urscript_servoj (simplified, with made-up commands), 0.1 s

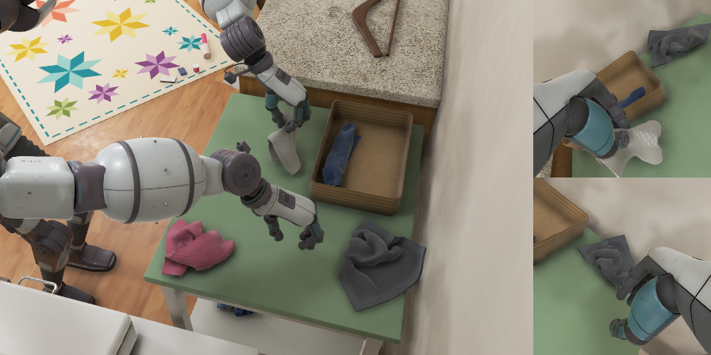R joints 137 39 -124 88 -107 42 -124, 901 -210 121, 0 0 -100, 100 9 0, 34, tips 21 31 153, 30 85 154, 6 85 154. L joints 132 40 -111 103 61 -58 72, 819 109 146, 0 0 -100, -100 5 0, 3, tips 18 -48 152, 30 -69 153, 6 -73 153. Torso joints 406. Camera 1004 -855 1079, -16 63 -76, 97 23 -1
right: servoj([2.3846, 0.6820, -2.1712, 1.5321, -1.8735, 0.7244, -2.1562])
right: rq_move(183)
right: set_thumb([0.021, 0.031, 0.153])
right: set_index([0.030, 0.085, 0.154])
right: set_middle([0.006, 0.085, 0.154])
left: servoj([2.3056, 0.6914, -1.9438, 1.7900, 1.0582, -1.0209, 1.2584])
left: rq_move(249)
left: set_thumb([0.018, -0.048, 0.152])
left: set_index([0.030, -0.069, 0.153])
left: set_middle([0.006, -0.073, 0.153])
set_torso([0.406])

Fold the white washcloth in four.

right: set_thumb([0.021, 0.030, 0.153])
right: set_index([0.030, 0.084, 0.154])
left: servoj([2.2939, 0.6920, -1.9450, 1.7914, 1.0434, -1.0178, 1.2671])
left: rq_move(255)
left: set_thumb([0.024, -0.068, 0.143])
left: set_index([0.029, -0.057, 0.148])
left: set_middle([0.007, -0.066, 0.150])
